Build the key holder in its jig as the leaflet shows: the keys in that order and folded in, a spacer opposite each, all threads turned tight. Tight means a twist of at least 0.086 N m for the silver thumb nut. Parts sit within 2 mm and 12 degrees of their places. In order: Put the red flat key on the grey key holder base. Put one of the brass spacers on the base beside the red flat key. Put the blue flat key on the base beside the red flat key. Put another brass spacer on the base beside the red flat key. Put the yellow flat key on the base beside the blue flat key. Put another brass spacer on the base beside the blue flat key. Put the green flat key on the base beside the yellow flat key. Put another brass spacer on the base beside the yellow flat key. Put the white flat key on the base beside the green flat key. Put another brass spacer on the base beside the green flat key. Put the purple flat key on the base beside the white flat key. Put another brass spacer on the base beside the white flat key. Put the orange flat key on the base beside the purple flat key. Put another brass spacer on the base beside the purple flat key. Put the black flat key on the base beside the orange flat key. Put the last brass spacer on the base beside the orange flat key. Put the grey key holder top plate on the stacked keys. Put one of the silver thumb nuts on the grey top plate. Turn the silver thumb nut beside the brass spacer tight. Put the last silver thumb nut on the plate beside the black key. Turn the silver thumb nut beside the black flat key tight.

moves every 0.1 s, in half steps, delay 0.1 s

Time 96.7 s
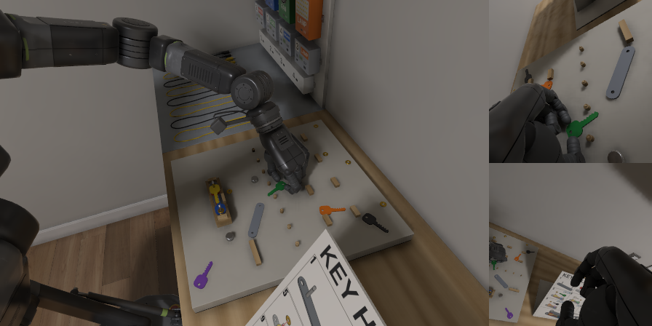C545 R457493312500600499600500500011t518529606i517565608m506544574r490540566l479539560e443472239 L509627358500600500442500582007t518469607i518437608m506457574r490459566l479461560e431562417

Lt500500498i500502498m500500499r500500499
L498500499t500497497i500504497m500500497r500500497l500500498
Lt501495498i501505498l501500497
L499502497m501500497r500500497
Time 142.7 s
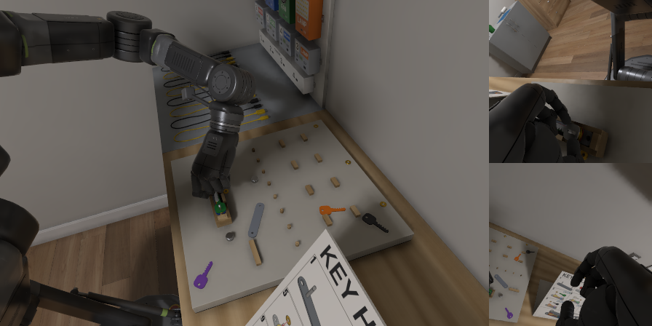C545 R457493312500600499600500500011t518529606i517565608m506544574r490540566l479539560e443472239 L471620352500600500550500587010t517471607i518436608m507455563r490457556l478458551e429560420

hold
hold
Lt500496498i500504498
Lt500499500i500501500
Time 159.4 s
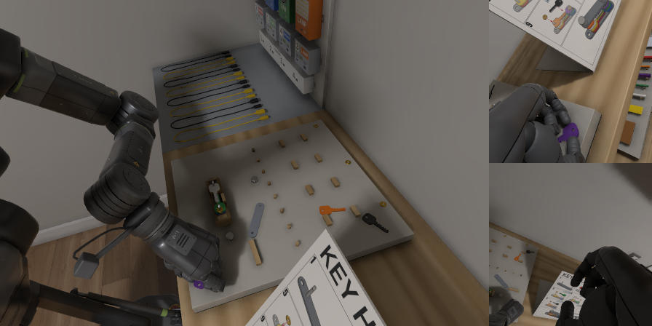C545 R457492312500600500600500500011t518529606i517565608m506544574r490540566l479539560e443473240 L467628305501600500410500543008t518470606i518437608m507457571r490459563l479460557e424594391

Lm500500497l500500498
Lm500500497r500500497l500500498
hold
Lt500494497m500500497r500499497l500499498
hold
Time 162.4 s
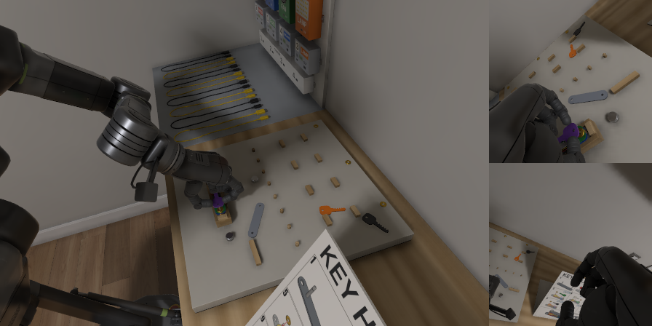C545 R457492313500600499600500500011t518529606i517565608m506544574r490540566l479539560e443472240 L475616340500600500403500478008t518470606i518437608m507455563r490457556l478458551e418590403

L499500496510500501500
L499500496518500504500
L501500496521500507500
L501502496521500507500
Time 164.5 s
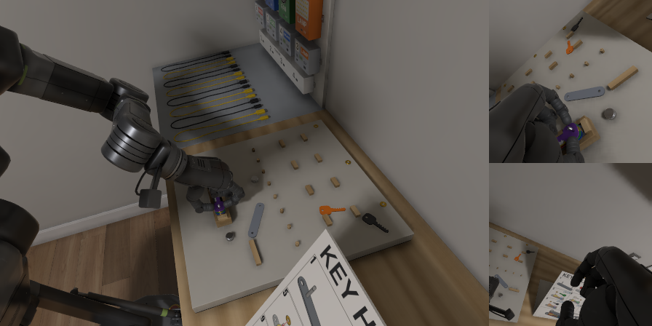C545 R457493312500600499600500500011t518529606i517565608m506544574r490540566l479539560e443472240 L475619340500600500403500478009t517470606i519437608m507455562r490457556l478458551e417591403

L499498497503492499500
L498498499503484499500
L498498499502484501500
L498498499500492500500t501495498i500507497
hold
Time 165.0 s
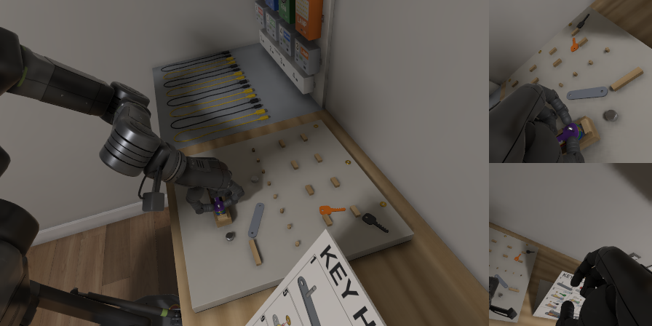C545 R457493312500600499600500500011t518529606i517565608m506544574r490540566l479539560e443472240 L474619340500600501404500470009t517470606i519437608m507455562r490457556l478458551e417593400

hold
hold
Lt500496498i501505498
Lt499499499i500502499
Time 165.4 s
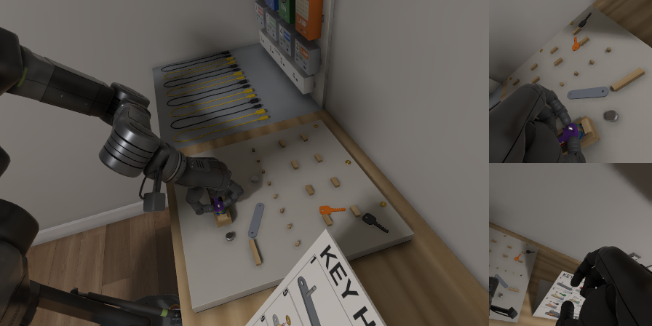C545 R457492312500600499600500500011t518529606i517565608m506544574r490540566l479539560e443472240 L474619340500600501405500470009t519470607i518437608m507455562r490457556l478458551e417593400

Lt500501500i500499500
Lt500502500i500498500
Lt500503500i500497500
Lt499504500i499496500m500501504r500501502l500501501
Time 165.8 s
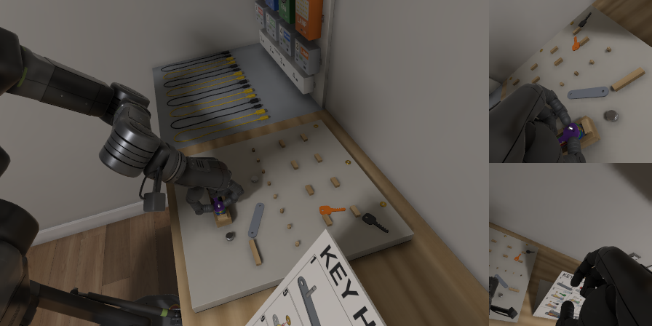C545 R457493312500600499600500500011t518529606i517565608m506544574r490540566l479539560e443472240 L474619340500600501405500470010t518471607i518437608m507455562r490457556l478458551e417593400

Lm500501506r500502506l501502505
Lm500500506r500501505l500501504
L501496498i500499500m500500506r500501503l500501503
L499478497m500501505r500500502l500500502
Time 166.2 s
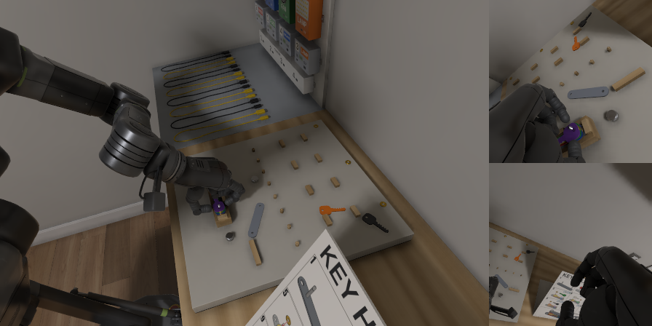C545 R457492312500600499600500500011t518529606i517565608m506544574r490540566l479539560e443472240 L474619340500600501405500470015t517475607i517433608m507455569r490459561l478460555e417593400

L501460498m500501504r500500502
L502448501r500500502l501500502
L508448507500498500500m500500501r500500502
L525464526500492500500r500500502l500500502
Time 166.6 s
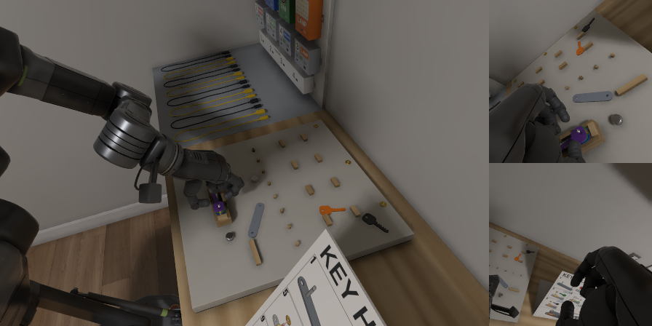C545 R457492312500600499600500500011t518529606i517565608m506544574r490540566l479539560e443472240 L475612340500600501405500470015t517475607i517432608m507456573r490459563l478460557e421591399

L545484547500486500500r500500502l500500502
L566496574502478501500m500500501
L581498590500474500500r500501501e506470532
L589498598501472498500r500501501
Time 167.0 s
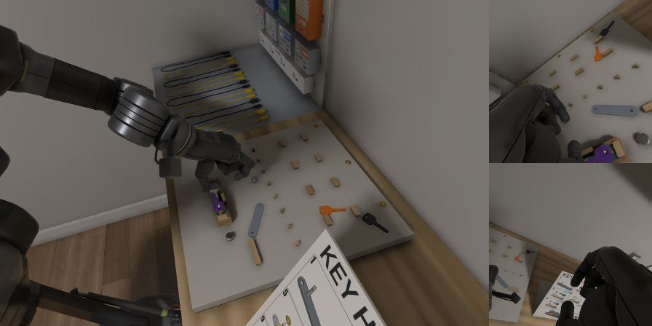C545 R457492312500600500600500500011t518529606i517565608m506544574r490540566l479539560e443472240 L482609348500600501408500462015t517475607i517432608m507456574r490459565l478460559e422589402

L590496601501472498500
L588496600501472498500
L589496598501472498500
L589498598501472498500
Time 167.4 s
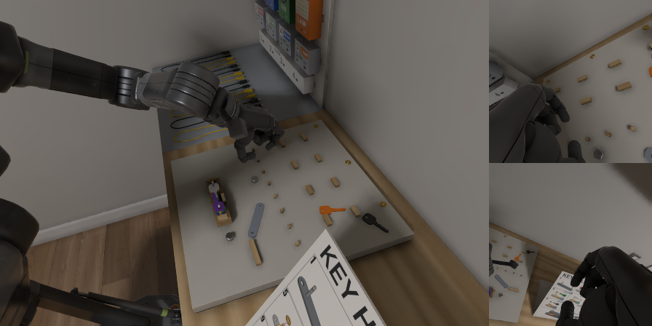C545 R457493313500600499600500500011t518529606i517565608m506544574r490540566l479539560e443472239 L500609368500600501416500445015t517475607i517432608m507456574r490460566l478460559e424583406

L589496598501470498500
L589496598503472499500
L589502598503472499500e548470485
L585526595501472498500e548474477
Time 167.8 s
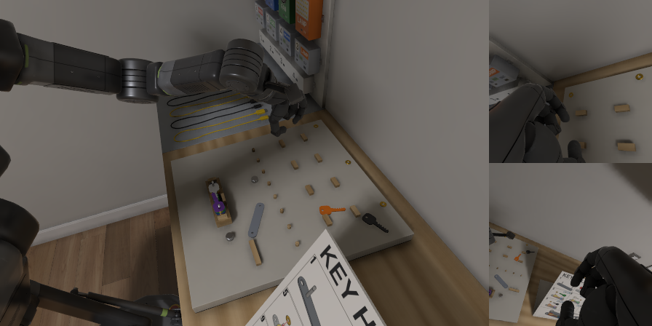C545 R457493313500600499600500500011t518529606i517565608m506544574r490540566l479539560e443472239 L519609390499600500430500429015t517475607i517432608m507456574r490460566l478460559e433578404

L578550586501474498500e547480468
L558560565503480499500
L538554543503488499500
L519532519
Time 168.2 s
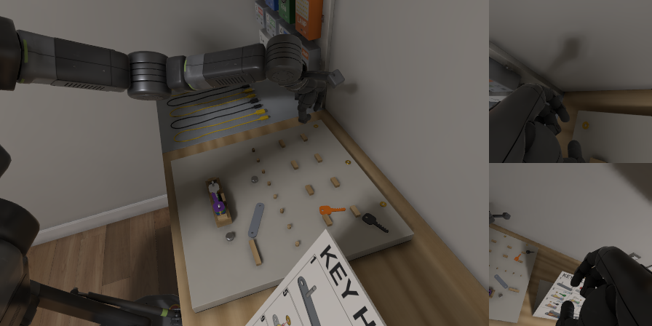C545 R457493313500600499600500500011t518529606i517565608m506544574r490540566l479539560e443472239 L532617405499600500441499419015t517475607i517432608m507456574r490460566l478460559e440575399

hold
hold
hold
hold
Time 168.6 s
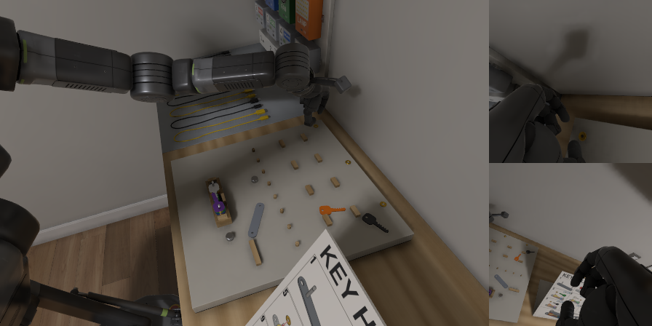C545 R457493312500600499600500500011t518529606i517565608m506544574r490540566l479539560e442472239 L535621407500600500443500418015t517475607i517432608m507456574r490460566l478460559e442575397

L498500499t500495500i500505500
L496506499t500497499i500502499m500500499
L497508497t500498500i500502500m499500500
L497510497t500501500i500501500
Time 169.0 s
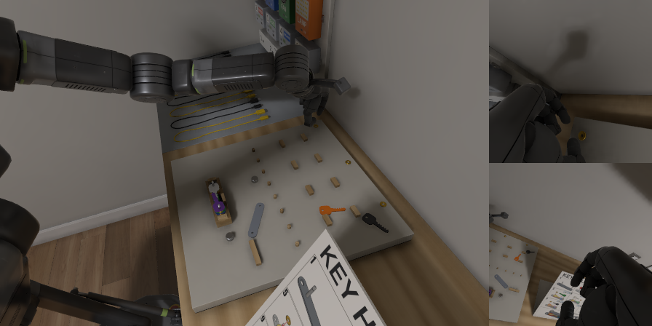C545 R457493312500600499600500500011t518529606i517565608m506544574r490540566l479539560e443472239 L535622407500600501443500418011t517472606i518435607m506456574r490460566l478460559e441575397

L499508497t500501500
L498510499
L499508497t500497499i500503499m500500499r500500499
L499510497t500498500i500501500m501500500r500499500
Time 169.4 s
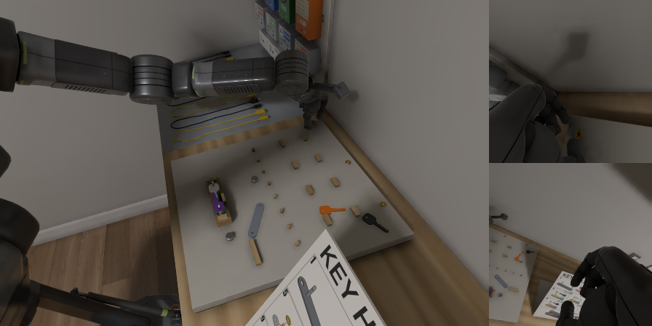C545 R457493312500600499600500500011t518529606i517565608m506544574r490540566l479539560e443472239 L535625408500600501443500418010t517472606i518436608m506457574r490460566l478460559e441576396

L499510497t500498499i500502499
L498510499t500500501i500500501m500500501r500500501
L496508499t500499500i500501500
L497506497t500500501i500500501
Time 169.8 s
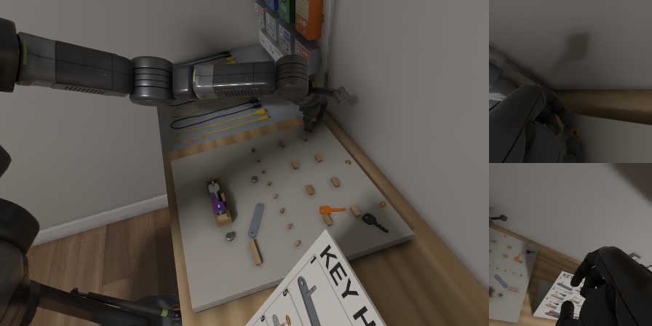C545 R457493312500600499600500500011t518529606i517565608m506544574r490540566l479539560e443472239 L535627408500600501443500418008t517470606i518437608m506457574r490460566l478460559e441576396

L499504497t500499500
hold
L499496497
hold
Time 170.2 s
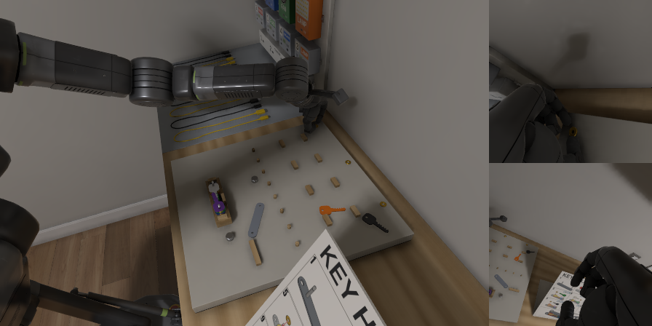C545 R457492312500600499600500500011t518529606i517565608m506544574r490540566l479539560e443472239 L535628408500600501443500418007t517469606i518437608m506457574r490460566l478460559e441577396

hold
hold
hold
Li500500499
Lt500498500i500503500
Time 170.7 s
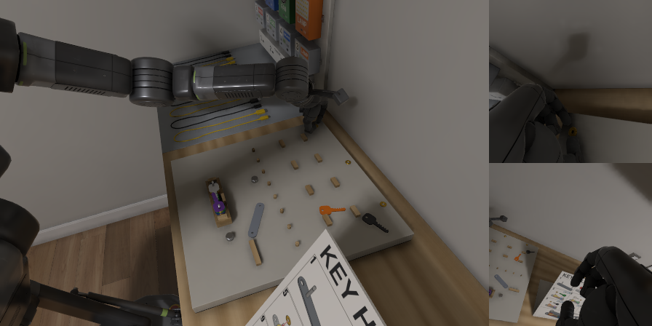C545 R457493312500600499600500500011t518529606i517565608m506544574r490540566l479539560e443472239 L535628407500600501443500418007t517469606i518437608m506457574r490460566l478460559e441577396

Lt500495500i500505500
hold
Li501505500
Li501505500
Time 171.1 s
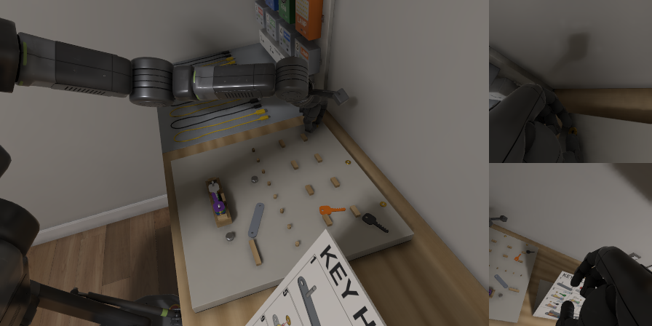C545 R457493312500600499600500500011t518529606i517565608m506544574r490540566l479539560e443472239 L535628407500600501443500418001t518465606i518441608m506457574r490460566l478460559e441577396

Lt500501500i500501500
Lt500500498i500502498m500500499r500500499
L498500499t501497497i501504497m500500497r500500497l501500498
L498500499t501496497i501505496
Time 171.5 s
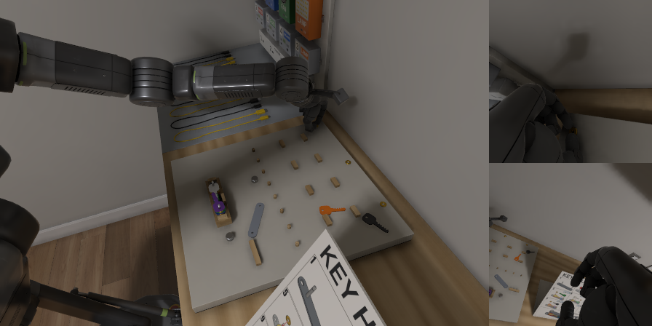C545 R457493312500600499600500500011t518529606i517565608m506544574r490540566l479539560e443472239 L535628407500600501443500418001t517466606i518443608m506457574r490460566l478460559e441577396

Li501505497m500500497r500500497l501499497
L497500497t500494497i501506497m500500497r500500497
Lt500494498m500500497r500500497l500500498
Lm500500497r500500497l500500498
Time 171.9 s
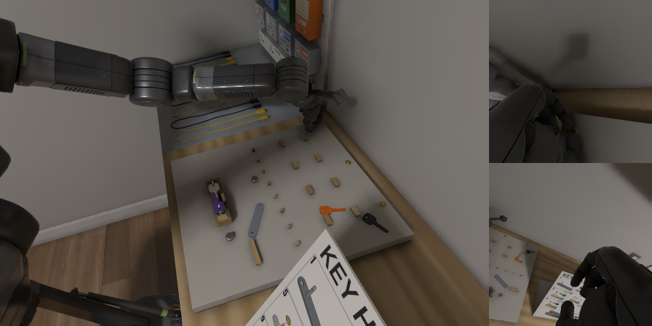C545 R457493312500600499600500500011t518529606i517565608m506544574r490540566l479539560e443472239 L535628408500600501443500418001t518466606i519443607m506457570r490460562l479460556e441577396

hold
Li501507497m500500497r500499497l500499498
hold
Lm500500497r500499497l500499498
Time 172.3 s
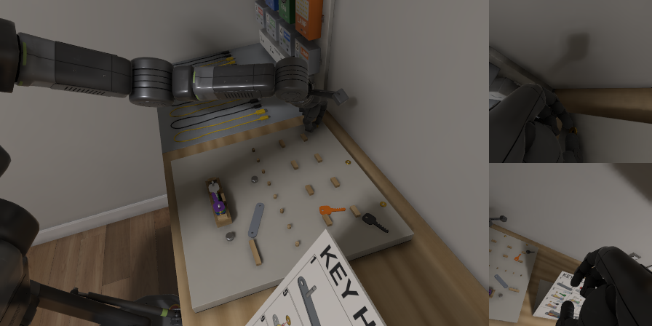C545 R457493312500600499600500500011t518529606i517565608m506544574r490540566l479539560e443472239 L535628407500600501443501418001t518466606i519443608m506457566r490459559l478459554e441577396

hold
hold
L484478486500508500500m500499499r500499499l500500499
L467460472500520500500
L442438452500536500500
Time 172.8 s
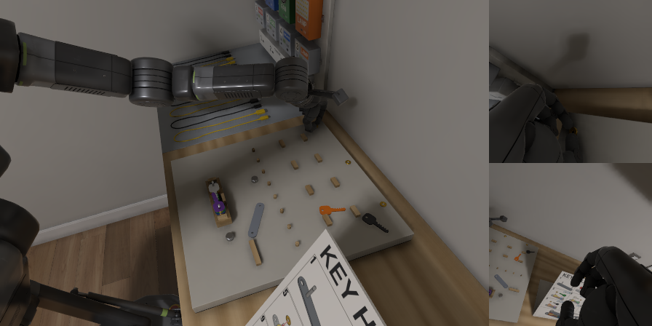C545 R457493312500600499600500500011t518529606i517565608m506544574r490540566l479539560e443472239 L534627407500600501442500419001t518466606i518443608m506456564r490459557l478458552e440577396

L422428437500550500500
L405438420500562500500
L392462408500572500500e413492574
L380484399499578502500
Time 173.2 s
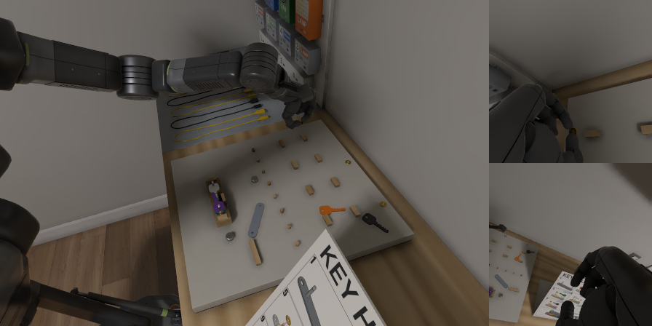C545 R457492313500600499600500500011t518529606i517565608m506544574r490540566l479539560e443472239 L521615396501600501420501439001t518466607i518444608m506456563r490458556l478458551e427579408

L379494397499578502500
L377498396499580504500
L379498397499580504500
L383498398499578502500
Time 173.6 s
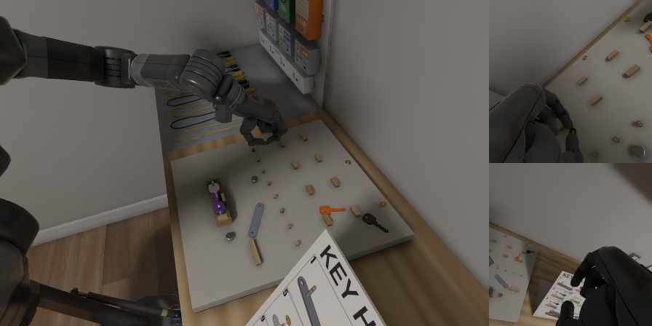C545 R457493313500600499600500500011t518529606i517565608m506544574r490540566l479539560e443473239 L495614374501600502400501493001t518466607i518444608m506456563r490458556l478458551e408574423

L388500402497576501500
L407500419497562501500
L433500443499544502500
L463498466499526502500
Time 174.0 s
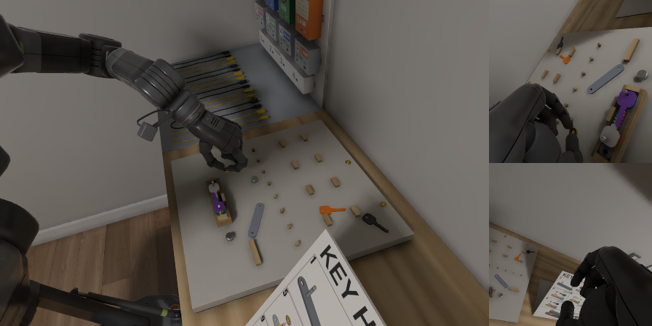C545 R457492312500600500600500500011t518529606i517565608m506544574r490540566l479539560e443473239 L477614359501600501406500534001t518466607i518444608m506456563r490458556l478458551e403570427

hold
hold
hold
hold
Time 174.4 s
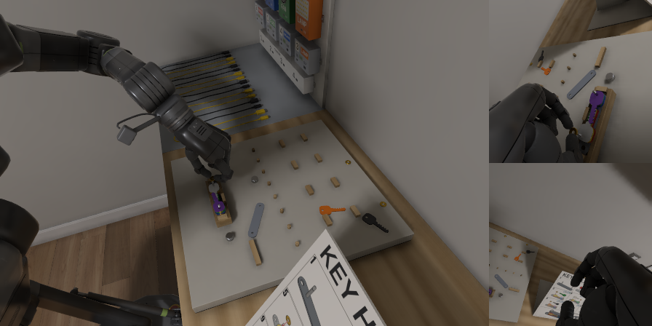C545 R457492312500600499600500500011t518529606i517565608m506544574r490540566l479539560e443473239 L472614355500600501411500545001t518466607i518444608m506456563r490458556l478458551e402569427

hold
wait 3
L499500496
L496502494
L493506495
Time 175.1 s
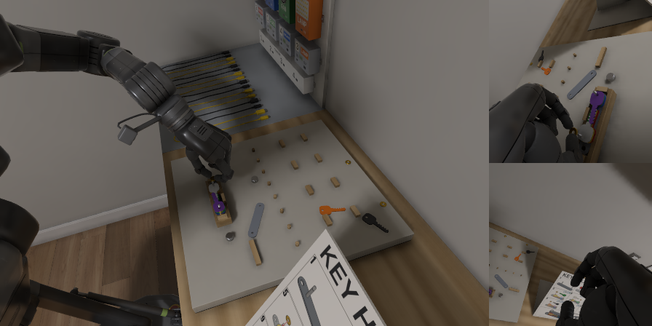C545 R457492313500600499600500500011t518529606i517565608m506544574r490540566l479539560e443473239 L472614355500600501411500545001t518466607i518444608m506456563r490458556l478458551e402569427

L494506498
L496506499
L499506497
L501506498
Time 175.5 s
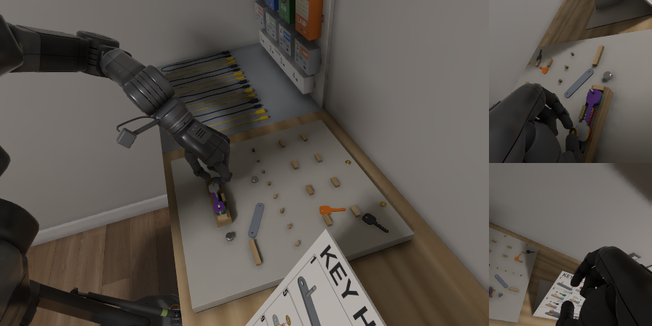C545 R457492312500600499600500500011t518529606i517565608m506544574r490540566l479539560e443473239 L471615355500600501411500545001t518466607i518444608m506456563r490458556l478458551e401570427

L503504499504500508500
L503504499506500513500
L501502496509500518500
L501504496509500518500
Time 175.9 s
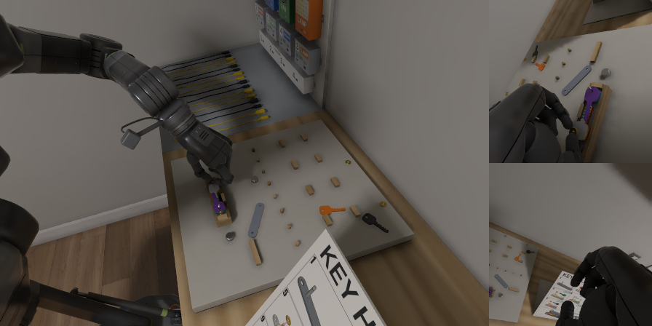C545 R457492313500600499600500500011t518529606i517565608m506544574r490540566l479539560e443473239 L472617355495600503411494545001t518466607i519444608m506456563r490458556l478458551e403571426

L501502496
L501502498502500505500
hold
L499502497501500498500
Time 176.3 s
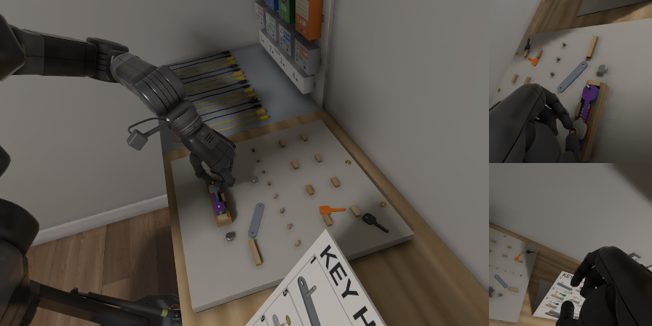C545 R457493312500600499600500500011t518529606i517565608m506544574r490540566l479539560e443473239 L472617355487599506411486544001t518466607i519444608m506456563r490458556l478458551e407573424

L497502497497500490500
L496504499493500485500t500493496i501505498m500499499r499499499
L497506501491500482500
L498506499491500482500
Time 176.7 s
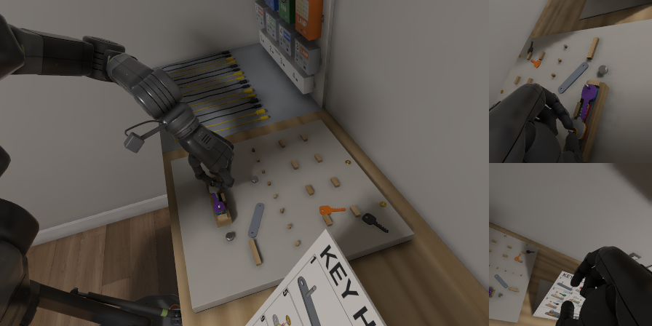C545 R457492312500600499600500500011t518529606i517565608m506544574r490540566l479539560e443473239 L471619355495600503411495545001t517465606i518443609m506455563r490457556l478458551e403572426

L499504497
hold
L501498498
L501498498501500503500
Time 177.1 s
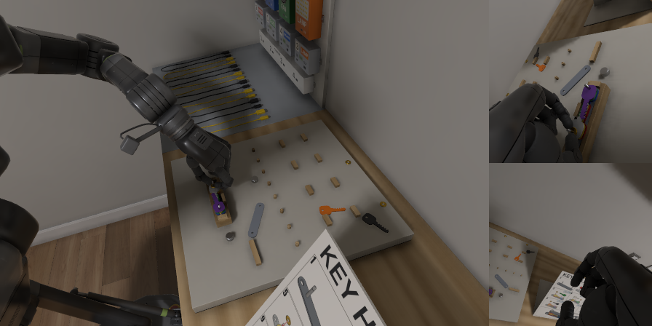C545 R457492313500600499600500500011t518529606i517565608m506544574r490540566l479539560e443473239 L472619355500600500411500545001t517465606i519443609m506455562r489457556l478458551e400571427

hold
Lt501494497i501506496
hold
hold
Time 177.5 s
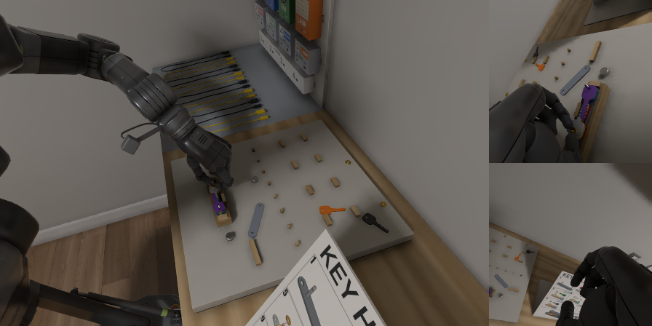C545 R457492312500600499600500500011t518529606i517565608m506544574r490540566l479539560e443473239 L472619355499600501411499545001t517465606i518443609m506455562r489457556l478458551e401571426

hold
hold
hold
hold
hold
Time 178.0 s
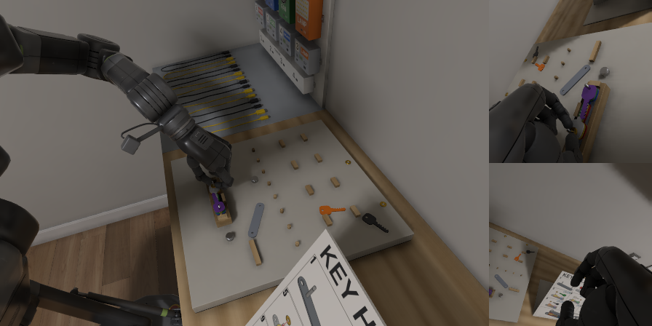C545 R457492312500600499600500500011t518529606i517565608m506544574r490540566l479539560e443473239 L472619355499600501411499545001t518466606i518443608m506455562r489457556l478458551e401571426

hold
hold
L499498497501500503500t500496498i501505498
Lt500498499i500502499
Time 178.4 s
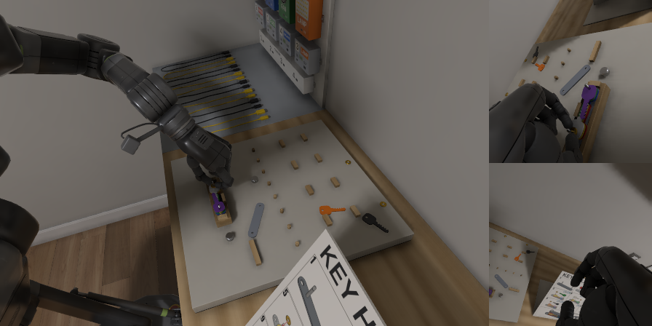C545 R457492312500600499600500500011t518529606i517565608m506544574r490540566l479539560e443473239 L472619355499600501411499545001t518466606i518443608m506455562r489457556l478458551e401571426

Lt500501500i500499500
Lt500502500i500498500
Lt500503500i500497500
Lt500503500i499495499m500501504r500501502l500500501
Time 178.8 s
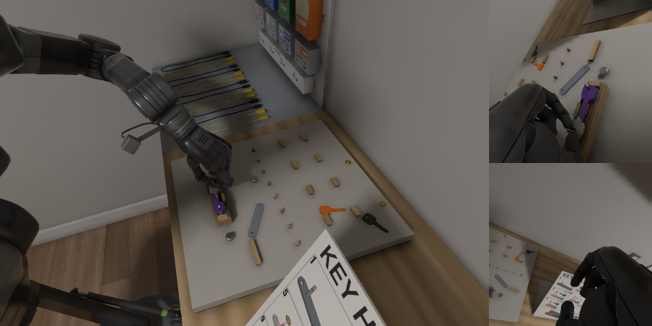C545 R457492312500600499600500500011t518529606i517565608m506544574r490540566l479539560e443473239 L471619354498600501411498545003t517466606i518442608m506455562r489457556l478458551e401571426

Lt500501500m500501506r500502506l500500503
Lm500500506r500501504l500501504
L501496498i500499500m500500506r501502504l501502506
L501480498m500500502r500501505
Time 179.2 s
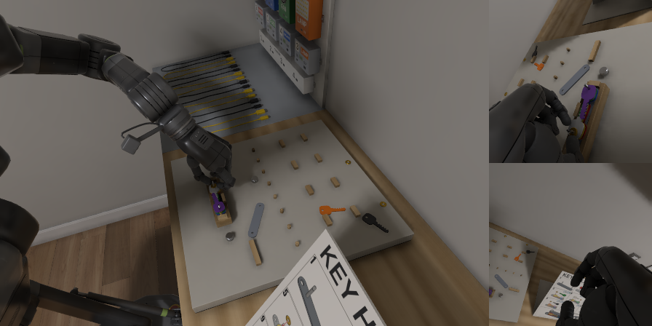C545 R457492312500600499600500500011t518529606i517565608m506544574r490540566l479539560e443473239 L471619354498600501411498545007t517469606i518437608m506456568r490459560l478459555e401571426

L502460494m500500502l501501503
L505448485m500500502r500499503
L509450469500498500500r500500502l501500501
L513474445500496500500m500500502r500500501
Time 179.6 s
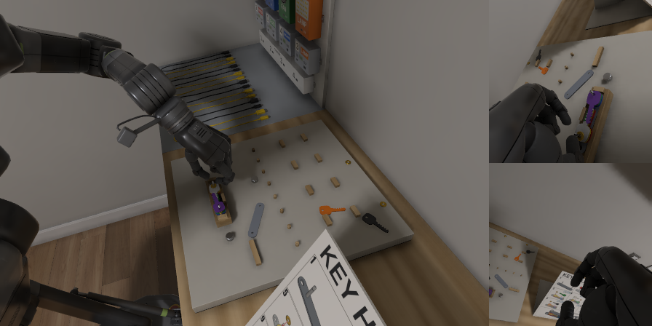C545 R457492313500600499600500500011t518529606i517565608m506544574r490540566l479539560e443473239 L472613354498600501411498545007t517468606i518437608m506456571r490460565l478461559e403570426

L515500427500494500500m500500502
L515516433500494500500
L510518453
L506512477
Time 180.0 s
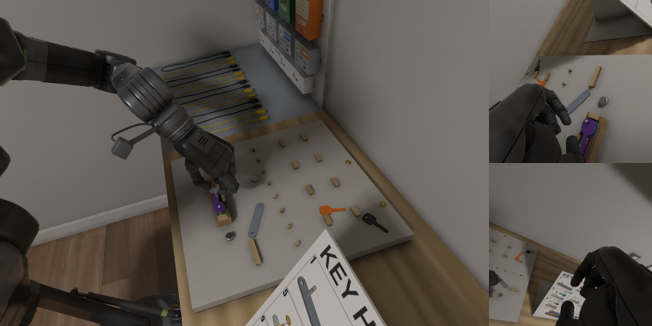C545 R457493312500600499600500500011t518529606i517565608m506544574r490540566l479539560e443473239 L475612341498600501409498541007t517468606i518437608m506456574r490460566l479461559e413581415

hold
L499500497
hold
hold
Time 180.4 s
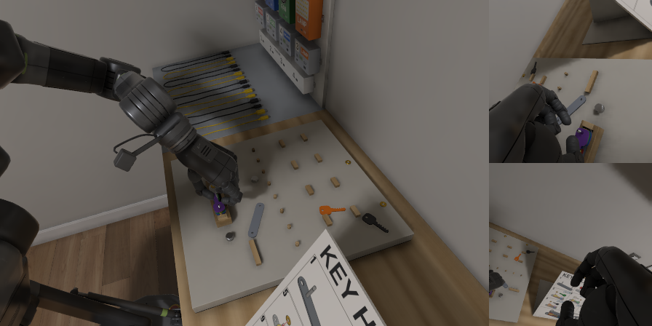C545 R457492313500600499600500500011t518529606i517565608m506544574r490540566l479539560e443472240 L475613340498600501409498541007t517468606i518437608m506456574r490460566l479461559e413582414

hold
Lt500503500i500497500
L499502497t499507501i499494500
L499508497501498498500
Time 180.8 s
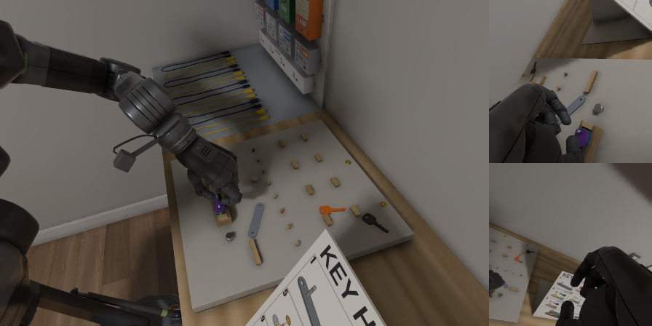C545 R457492312500600499600500500011t518529606i517565608m506544574r490540566l479539560e443472239 L475613339498600501409498541007t517469606i518437608m506456574r490460566l479461559e413582414

L499512497t500504500
L499510497
L501510498
L501512498
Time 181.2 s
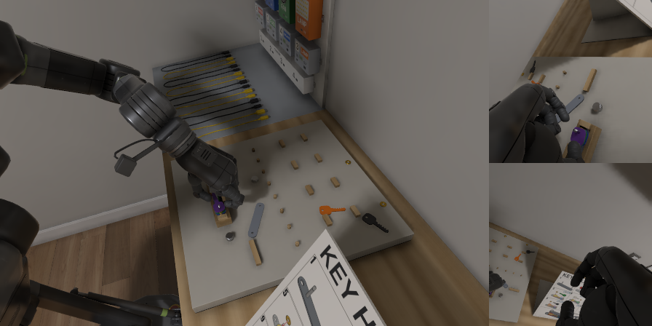C545 R457492313500600499600500500011t518529606i517565608m506544574r490540566l479539560e443472239 L475615339499600501409499540016t517475606i517431608m506456574r490460566l479461559e413583414

L499512497
L498512499
L498510499
L498508499
